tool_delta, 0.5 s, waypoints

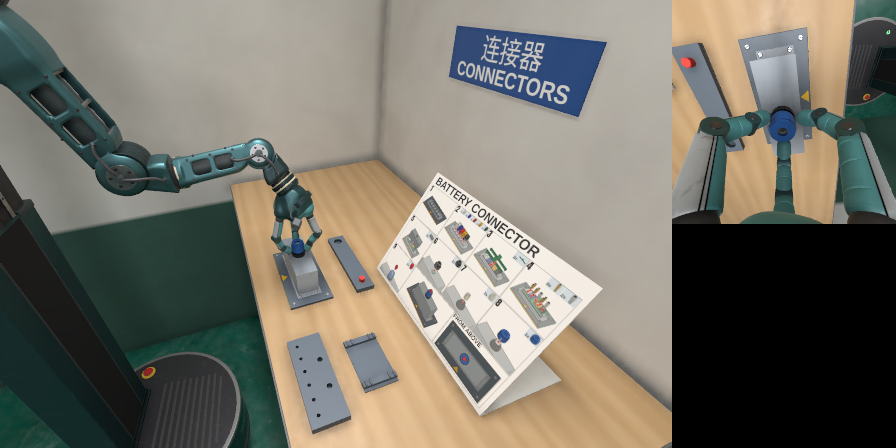R -110 523 681, -1 100 0, -95 0 32, 37, tips 0 -28 152, 23 13 152, -23 13 152. Base. Camera 1432, -1 56 83, 100 2 0

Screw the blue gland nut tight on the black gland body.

R500499500501500462501t500500500i500500500m500500500 B500500500
